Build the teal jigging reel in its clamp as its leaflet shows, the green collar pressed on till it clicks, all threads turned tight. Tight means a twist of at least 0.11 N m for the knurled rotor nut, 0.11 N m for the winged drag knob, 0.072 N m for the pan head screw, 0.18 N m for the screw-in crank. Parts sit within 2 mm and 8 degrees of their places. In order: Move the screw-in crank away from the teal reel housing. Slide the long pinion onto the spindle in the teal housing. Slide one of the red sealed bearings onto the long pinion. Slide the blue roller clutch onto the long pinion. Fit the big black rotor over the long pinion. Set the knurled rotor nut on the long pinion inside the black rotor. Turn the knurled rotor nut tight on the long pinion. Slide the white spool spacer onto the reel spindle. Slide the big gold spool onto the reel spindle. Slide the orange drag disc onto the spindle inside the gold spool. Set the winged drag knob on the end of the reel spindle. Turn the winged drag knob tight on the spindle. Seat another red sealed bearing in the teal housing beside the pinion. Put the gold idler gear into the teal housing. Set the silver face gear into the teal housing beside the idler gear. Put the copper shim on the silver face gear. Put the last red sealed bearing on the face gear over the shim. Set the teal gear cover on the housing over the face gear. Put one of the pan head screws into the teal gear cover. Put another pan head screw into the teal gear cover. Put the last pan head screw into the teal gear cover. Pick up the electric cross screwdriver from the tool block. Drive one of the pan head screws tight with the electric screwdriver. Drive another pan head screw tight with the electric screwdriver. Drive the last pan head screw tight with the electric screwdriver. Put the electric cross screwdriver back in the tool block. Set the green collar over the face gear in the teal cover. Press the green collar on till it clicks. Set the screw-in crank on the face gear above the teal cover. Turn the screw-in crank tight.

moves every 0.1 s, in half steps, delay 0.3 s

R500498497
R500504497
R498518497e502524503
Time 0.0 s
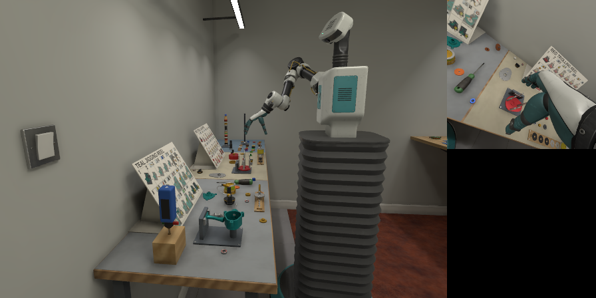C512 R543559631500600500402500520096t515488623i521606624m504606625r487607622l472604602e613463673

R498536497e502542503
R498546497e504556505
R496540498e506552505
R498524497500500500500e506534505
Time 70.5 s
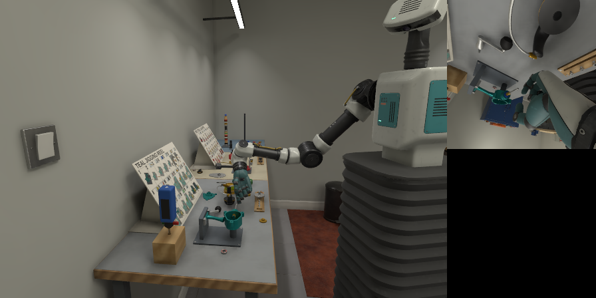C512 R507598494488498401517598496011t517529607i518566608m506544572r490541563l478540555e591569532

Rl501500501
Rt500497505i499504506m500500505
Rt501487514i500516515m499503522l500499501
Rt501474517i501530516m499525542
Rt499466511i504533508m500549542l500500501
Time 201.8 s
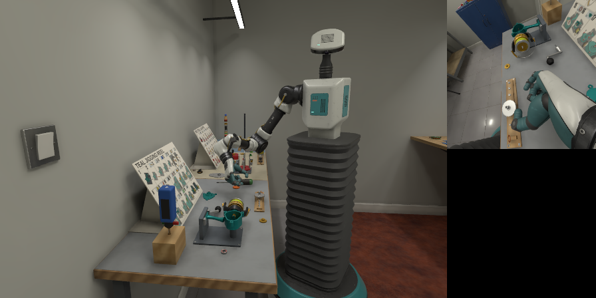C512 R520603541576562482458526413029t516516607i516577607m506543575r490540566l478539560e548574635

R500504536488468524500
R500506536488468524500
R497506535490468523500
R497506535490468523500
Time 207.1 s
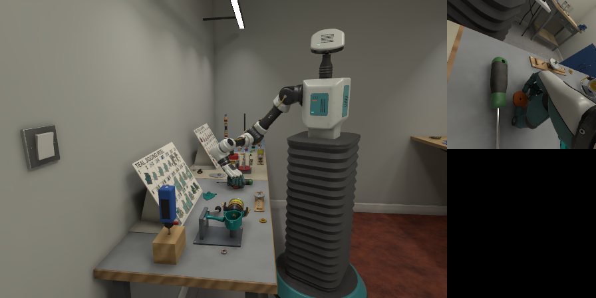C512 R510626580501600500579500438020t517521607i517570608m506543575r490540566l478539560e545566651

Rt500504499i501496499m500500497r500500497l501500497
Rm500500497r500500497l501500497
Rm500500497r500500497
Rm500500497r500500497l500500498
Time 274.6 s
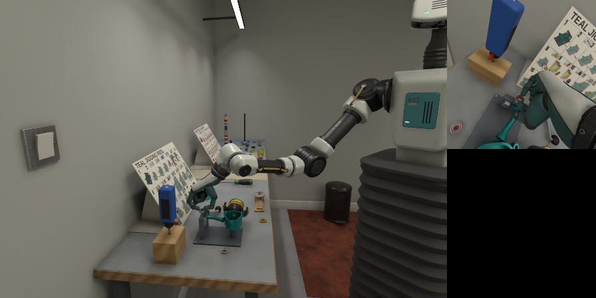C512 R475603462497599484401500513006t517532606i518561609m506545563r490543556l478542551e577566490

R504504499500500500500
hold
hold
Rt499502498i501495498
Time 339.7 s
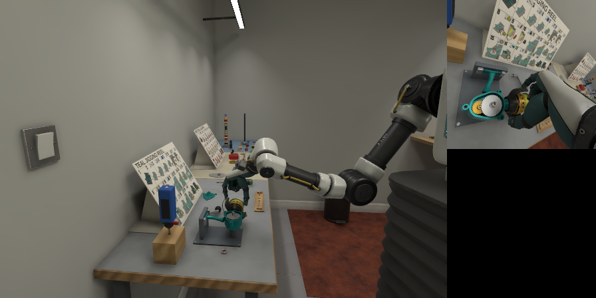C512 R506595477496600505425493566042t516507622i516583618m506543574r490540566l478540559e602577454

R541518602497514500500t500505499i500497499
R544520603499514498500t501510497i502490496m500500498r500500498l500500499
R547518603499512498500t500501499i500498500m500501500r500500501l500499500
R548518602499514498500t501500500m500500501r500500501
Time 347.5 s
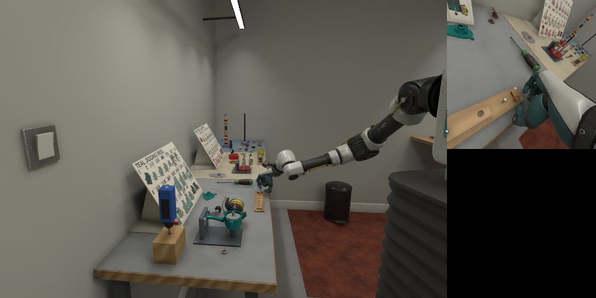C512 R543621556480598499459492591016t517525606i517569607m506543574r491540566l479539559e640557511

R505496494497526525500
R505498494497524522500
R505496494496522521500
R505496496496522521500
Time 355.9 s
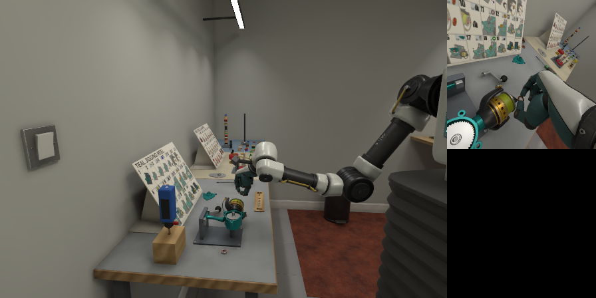C512 R509597484490599504459492591004t518533606i518560608m506544567r490542559l478541553e600576452

R477516411502476476500
R484514434501482482500
R491508462501490489500
R497502482
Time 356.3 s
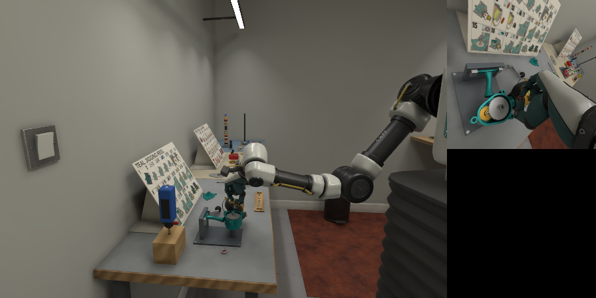C512 R503599465508599507443499582004t518533606i518560608m506544567r490542559l478541553e591569438

hold
hold
hold
hold
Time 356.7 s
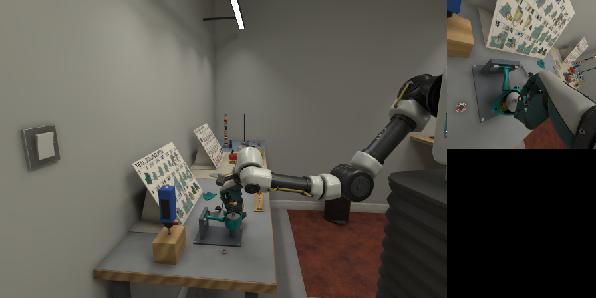C512 R502600460513599508440502580004t518533606i518560608m506544567r490542559l478541553e589567435

hold
R504496499
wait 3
R504500499490500513500
R507504502481500525500
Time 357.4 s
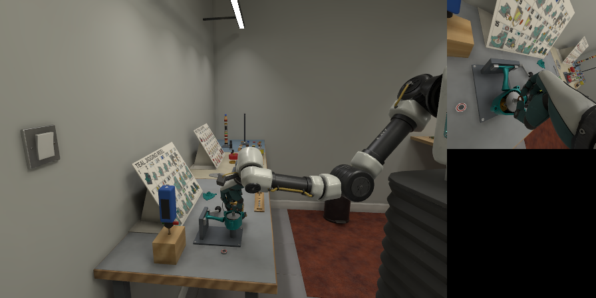C512 R502600460513599508440502580004t518533606i518560608m506544567r490542559l478541553e590567435

R511506504476500534500
R509506505477500533500
R507506502484500522500
R502504499
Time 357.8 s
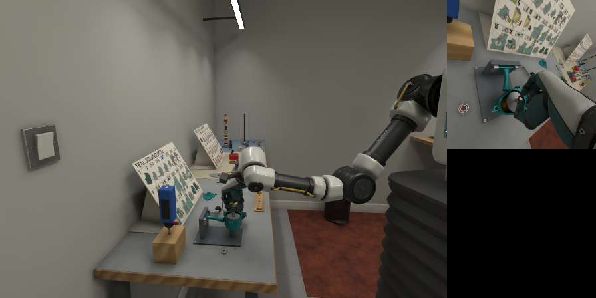C512 R502601460503600500439502580004t518533606i518560608m506544567r490542559l478541553e596573438

R500502497
R500500497
R499498496500500500500
R499496496
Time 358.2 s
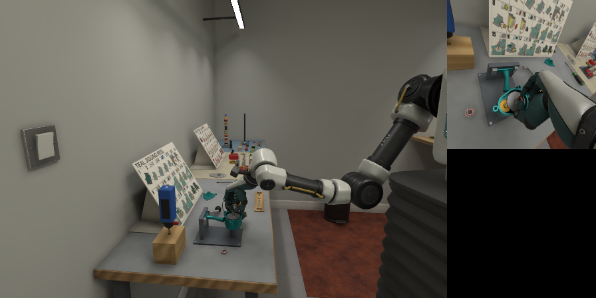C512 R502603460490599490439502579004t518533606i518560608m506544567r490542559l478541553e600576440

R499496496504500495500
R499496496507500490500
R498496497512500483500
R500498497515500481500
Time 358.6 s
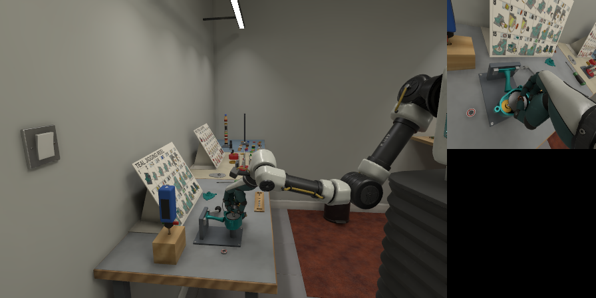C512 R502603460490599490439502579004t518533606i518560608m506544567r490542559l478541553e599575440

R500498497517500479500
R502498496515500481500
hold
R502496499505500496500t500501500i501496497
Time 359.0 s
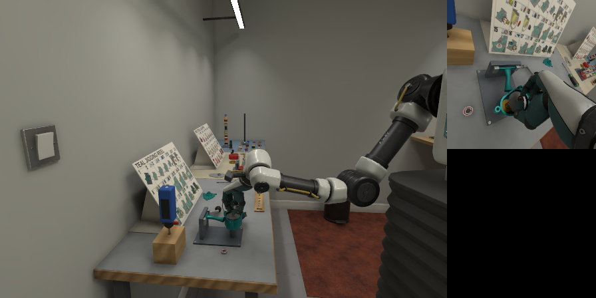C512 R502603460502600499439502580004t518533606i518560608m506544567r490542559l478541553e594571437

hold
R503498498500500500500
hold
R502498499502500499500
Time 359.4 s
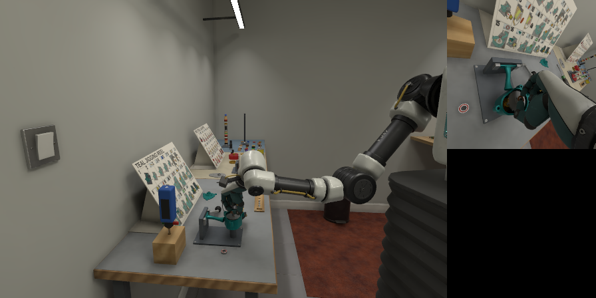C512 R502603460509600505440502580004t518533606i519559608m506544567r490542559l478541553e592570436

R502498499504500495500
R502498499505500494500
hold
hold
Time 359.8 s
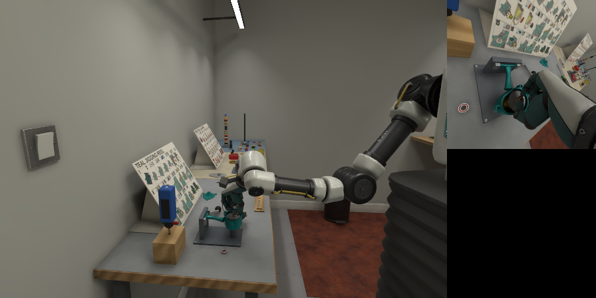C512 R502604460510599505440502580004t518532607i519559607m506544567r490542559l478541553e591569435

hold
R503500498
R502504499
R502506499
R502504499
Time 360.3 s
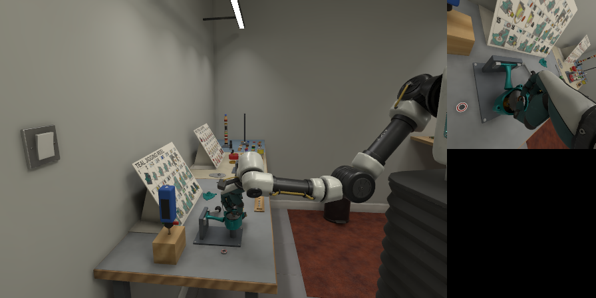C512 R502604460512599507440502580004t518532607i519559607m506544567r490542559l478541553e591569435

R503502498
hold
Ri500497499
hold
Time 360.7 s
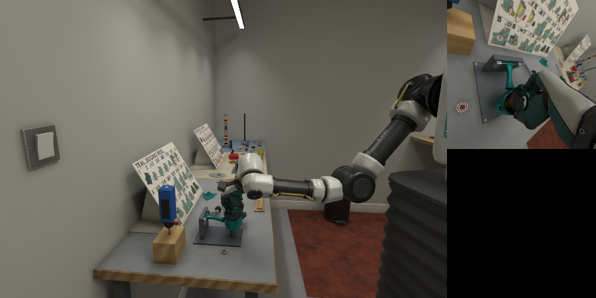C512 R502606460512599507440502580004t518532607i519559607m506544567r490542559l478541553e591569435

hold
Rt500501499i500499499
Rt500499500i501500500
Rt500498500i500502500
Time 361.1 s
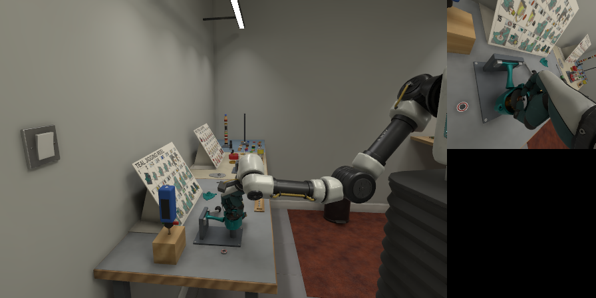C512 R502606460512599507440502580004t518533607i518559608m506544567r490542559l478541553e591569435

Rt500495502i500504500
Rt500497500
hold
hold
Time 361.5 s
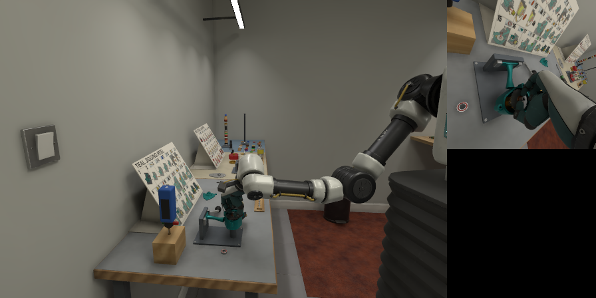C512 R502606460512599507440502580006t518531607i519560607m506544567r490542559l478541553e591569435

Ri500501500
R502492499
R502482499
R502470499i499501500m500500501r500500501l500500501
R502460499m500499504r500500503l501498503
R502456499m500499505r500500504l500499504
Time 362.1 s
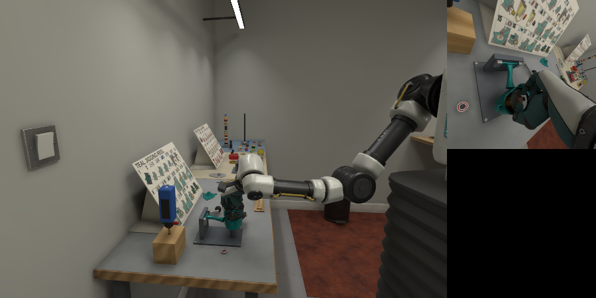C512 R502605460512599507440502580010t518529607i519563607m506544567r490542559l478541553e591569435

R502458499m500500505l500500503
R503470498m500500504r500500502l500500502
R503484498r500500502
R502492499l500500501
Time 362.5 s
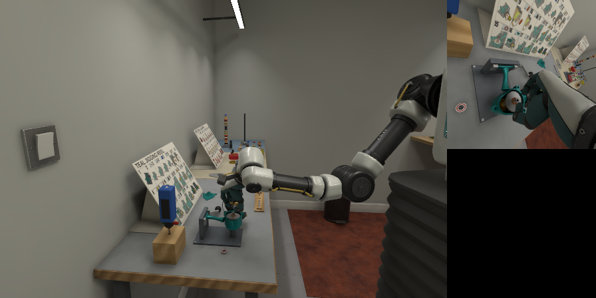C512 R502598460512599507440502580010t518529607i518564607m506543571r490541562l478540557e590567435

Rr500500502l500500501
R502496499r500499501
R502498496500498500500t499496500i499505501r500499501
R497500482499486498500l501499501
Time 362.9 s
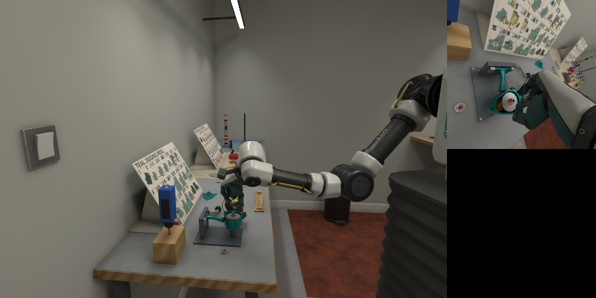C512 R502596460512599507440502580010t518529607i518564607m506543574r490541564l478540558e589567435

R491504469499472498500i499504500
R488506461497462500500
R488508461497460500500
R488508461497460500500
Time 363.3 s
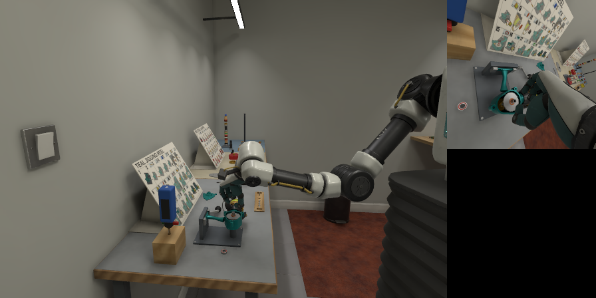C512 R501596457512599507433503574016t517525607i517569608m506543574r490540566l479539560e590567434

R488510461497462500500
R489510460497462500500
R489512460500462500500
R489512463500462500500
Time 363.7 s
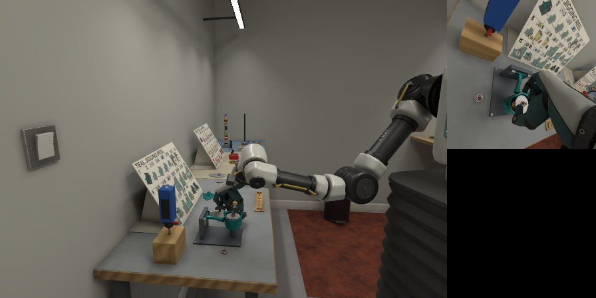C512 R498599450511599509416505553017t517525607i517570608m506543574r490540566l479539560e592568432

R489516466501462502500
R491520469501460502500
R494524472501462502500
R497526480502462503500
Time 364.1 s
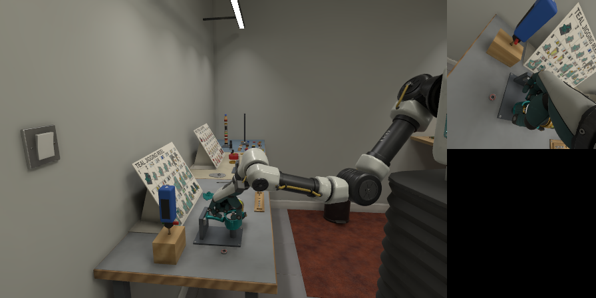C512 R495602443508599511405505529017t517525607i517570608m506543574r490540566l479539560e593569430

R500530487506462505500
R506534495508462507500
R510532503508466507500
R508520504505480504500
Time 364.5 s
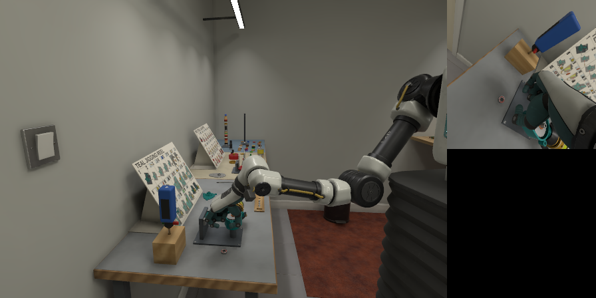C512 R494608439503599515400503503017t517525607i517570608m506543574r490540566l479539560e595571431

hold
hold
hold
R497524490
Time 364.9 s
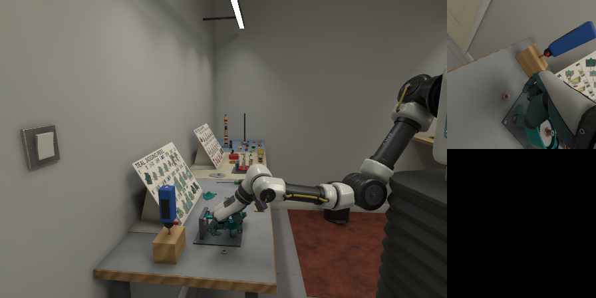C512 R495613440498598519401500488017t517525607i517570608m506543574r490540566l479539560e598574433

R492550483
R492556483500498500500
R495540491
R501530494
R503522498
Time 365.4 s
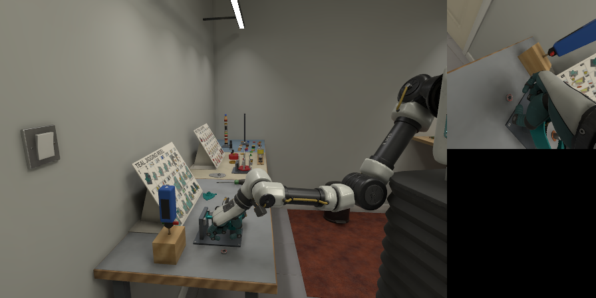C512 R494619438498598519401501488017t517525607i517570608m506543574r490540566l479539560e597573432

R503514498
R502508499
hold
hold
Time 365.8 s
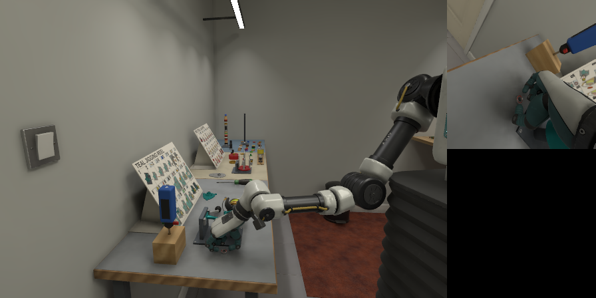C512 R493625437498598519401501487017t517525607i517570608m506543574r490540566l479539560e597573432

hold
Rt500505500i500495501
hold
Ri500495500
Ri501495500
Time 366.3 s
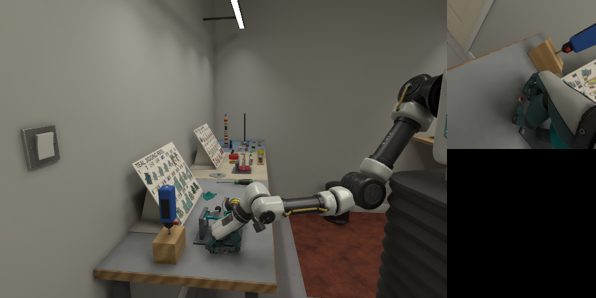C512 R493626437498598519401500487015t517526607i517568608m506543574r490540566l479539560e597573432

Rt500501500i500495500
Rt500502500i500495500
Rt500499500i500499500
Rt501501498i501498498m500500499r500500499l500500499
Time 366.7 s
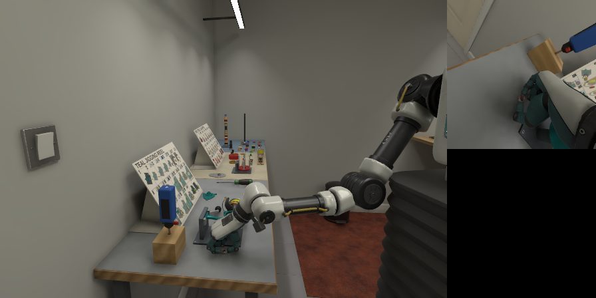C512 R493626437498598519401500487008t517530607i518562608m506543574r490540566l479539560e597573432

Rt501504498i501497498m500500497r500500497l500500497
Rl501500497
R502496499t500504499i500496499m500500497r500500497l501501497
Rm500500497r500500497l501501497
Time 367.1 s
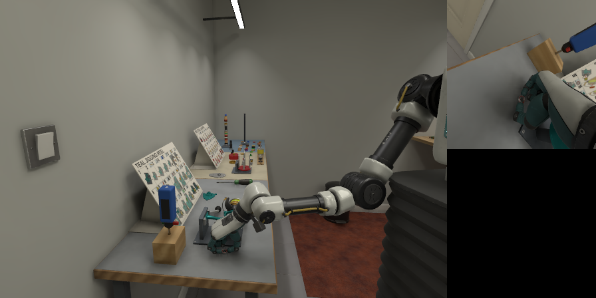C512 R493627437498598519401501487007t518530606i519561607m506543573r490540564l479539558e597573432

Rm500500497
Ri501495498m500500497r500500497l500500498
hold
R502496499m500500497r499501497l500500498
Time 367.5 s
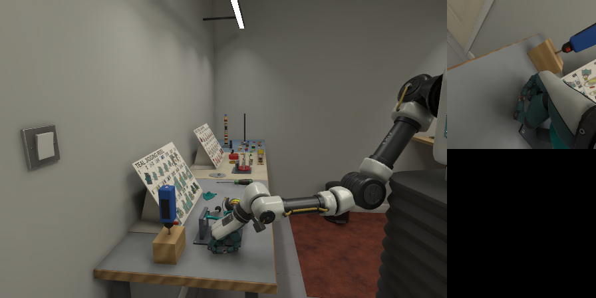C512 R493626437498598519401500487006t517531606i518561607m506543569r491540561l479540555e597573432

R502490499
R502480499m500500497l500501498
R500456500501502502500
R500432500498504501500m500501498r500501499l500501499
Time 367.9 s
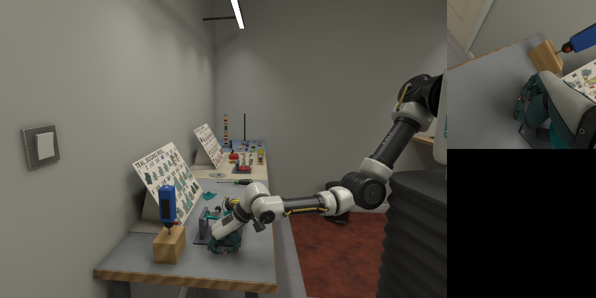C512 R493626437498598519401501487006t517531607i518561607m506543565r490541558l479540552e597573432

R499406506498510501500
R504396515497514500500
R512400539499520498500m500501500r500501499l500501500
R522420561499522498500
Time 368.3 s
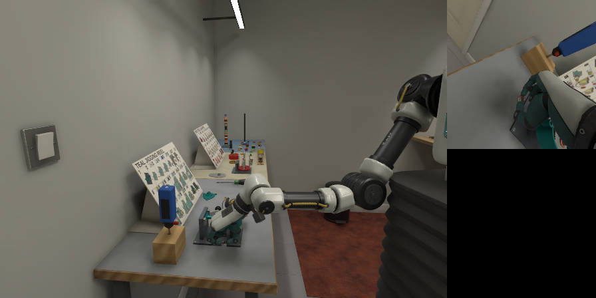C512 R493615437498598518400500490006t517531607i518561607m506544563r490542557l478541551e597572431

R534450583502524499500
R541480589502522499500
R536496576502518499500
R525500552503512500500
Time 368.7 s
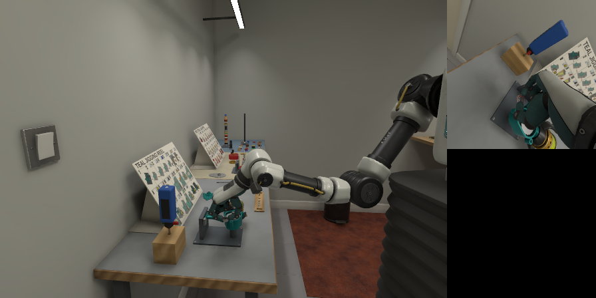C512 R497599448501598518400500505007t518531607i518560607m506545563r490543556l478542551e596573436

R513500523
R505498506
hold
hold
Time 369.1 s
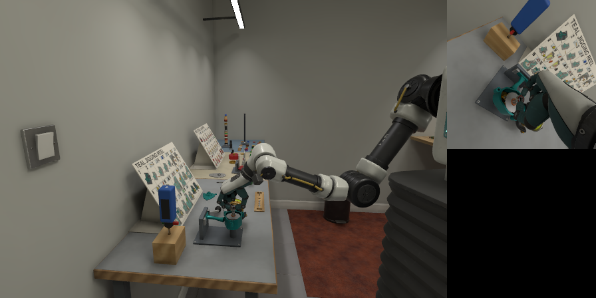C512 R502600460503598519401500514007t518531607i518560607m506545563r490543556l478542551e600576443

R503500500486500501500
R502502503473500501500
R503504508466500501500
R502504506464500502500
